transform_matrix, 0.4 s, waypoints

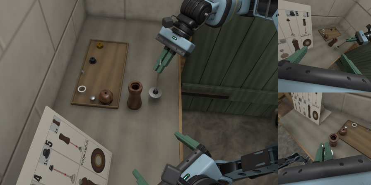R 419 -249 194, 44 54 -72, 78 -62 0, 4. L 413 81 280, 47 -68 -56, -68 -68 25, 110. Base. Camera 462 279 766, 2 -60 -80, -99 -9 5
right matrix: 0.448 0.781 0.435 0.419 0.561 -0.625 0.543 -0.249 0.696 0.001 -0.718 0.194; gripper: 0.004
left matrix: 0.558 -0.684 0.470 0.413 -0.268 -0.684 -0.678 0.081 0.786 0.253 -0.565 0.280; gripper: 0.110
base: 0.000 0.000 0.000

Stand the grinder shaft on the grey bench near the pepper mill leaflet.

right matrix: 0.429 0.803 0.414 0.449 0.577 -0.596 0.558 -0.112 0.695 0.000 -0.719 0.176; gripper: 0.000
left matrix: 0.558 -0.684 0.470 0.413 -0.268 -0.684 -0.679 0.081 0.786 0.253 -0.564 0.280
